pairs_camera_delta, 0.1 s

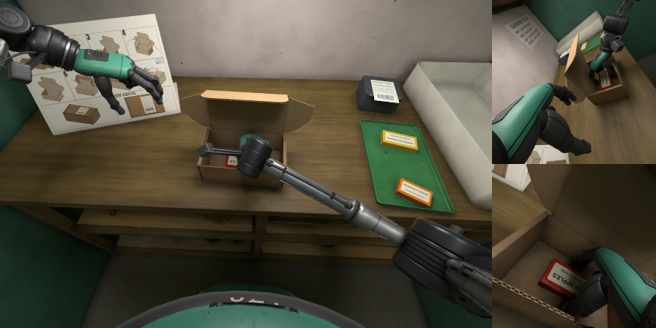R -4 -8 641, -9 49 87, 10 -86 50, 68, tips 15 5 125, 24 88 125, 7 88 125, -10 40 63, -22 40 56. L -253 -144 517, 17 52 83, -95 31 0, 80, tips 15 1 125, 24 -94 126, 6 -94 126, -10 -40 66, -21 -39 59. Base. Head 3 50. Camera 540, 0 -58 -82

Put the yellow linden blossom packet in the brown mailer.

R: position x=+0 y=-2 z=-3 grip=+1 thumb thumb_x=+0 thumb_y=-1 thumb_z=+0 index index_x=+0 index_y=+1 index_z=+0 middle middle_x=+0 middle_y=+0 middle_z=+0 ring ring_x=+0 ring_y=+0 ring_z=+1 little little_x=+0 little_y=+0 little_z=+2 | L: grip=-1 thumb thumb_x=+0 thumb_y=+0 thumb_z=+0 index index_x=+0 index_y=+0 index_z=+0 middle middle_x=+0 middle_y=+0 middle_z=+0 ring ring_x=+0 ring_y=+0 ring_z=+0 little little_x=+0 little_y=+0 little_z=+0 | base forward=+0 left=+0 turn_left=+0.0
